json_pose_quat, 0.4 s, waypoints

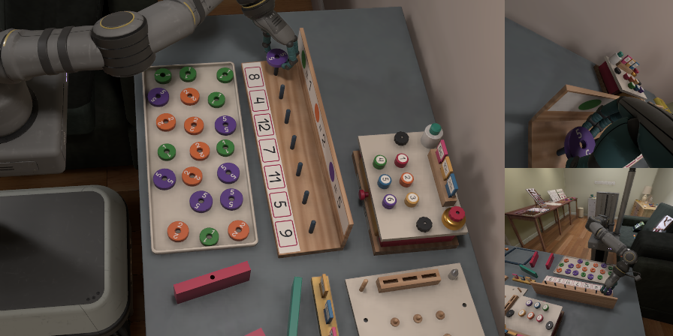R 605 120 77, 0 0 -100, 70 -71 0, 37, tips 12 13 105, 17 63 106, 3 63 105. Base. Camera 385 -813 1226, 10 50 -86, 99 -10 6
{"arm": {"position": [0.605, 0.120, 0.077], "rotation": [0.000, 0.926, 0.378, -0.002], "gripper": 0.037, "thumb": [0.012, 0.013, 0.105], "index": [0.017, 0.063, 0.106], "middle": [0.003, 0.063, 0.105]}, "base": [0.000, 0.000, 0.000]}

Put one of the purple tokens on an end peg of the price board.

{"arm": {"position": [0.606, 0.120, 0.054], "gripper": 0.022, "thumb": [0.012, 0.026, 0.103], "index": [0.017, 0.056, 0.104], "middle": [0.003, 0.058, 0.104]}}
